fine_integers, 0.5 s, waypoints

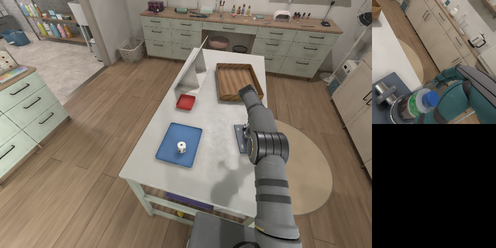R 659 -8 949, 0 1 -100, 35 -94 -1, 63, tips 11 2 104, 18 77 106, 4 77 105. Base. Head 16 48. Camera 16 181 1555, 64 18 -74, 27 -96 0
65868,-787,94882,-30821,-5600,-92,6253,1126,178,10415,1786,7712,10558,360,7670,10515,0,0,0,2784,8370

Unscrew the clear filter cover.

65635,-594,94877,-31013,-4722,-26,5135,1339,1242,10468,1766,7242,10637,362,7038,10520,12,9,5,2780,8370
